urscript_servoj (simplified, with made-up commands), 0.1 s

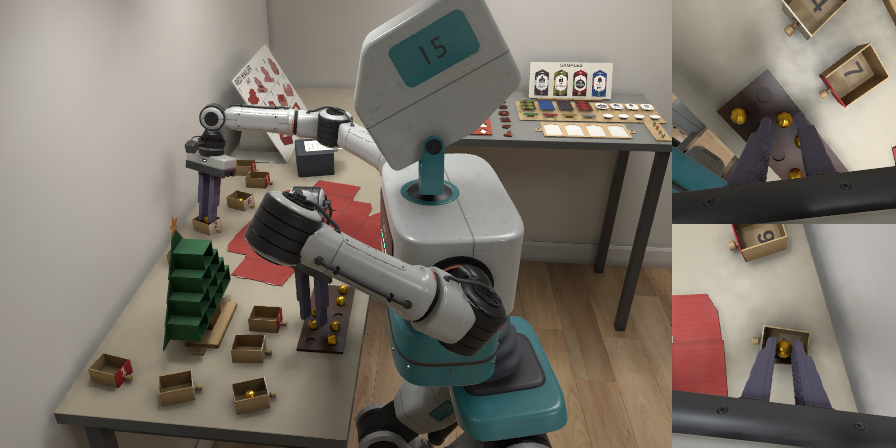R joints 93 60 -86 60 100 -88 -54, 559 -468 838, 15 21 -97, 81 -58 0, 20. L joints 124 4 -107 113 -62 66 -31, 286 -36 837, 0 0 -100, 77 -64 0, 31. Torso joints 218. Base. Camera 255 989 1649, -2 -86 -50, -100 4 -3
right: servoj([1.6295, 1.0469, -1.5029, 1.0420, 1.7461, -1.5359, -0.9445])
right: rq_move(215)
left: servoj([2.1581, 0.0639, -1.8598, 1.9804, -1.0833, 1.1514, -0.5447])
left: rq_move(194)
set_torso([0.218])
set_base([0.000, 0.000, 0.0000])

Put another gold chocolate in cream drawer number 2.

right: servoj([1.6005, 1.0445, -1.5009, 1.0470, 1.7453, -1.5059, -0.9438])
right: rq_move(218)
left: servoj([2.1402, 0.0528, -1.8835, 1.9884, -1.1140, 1.1250, -0.5292])
set_base([0.000, 0.000, -0.0001])
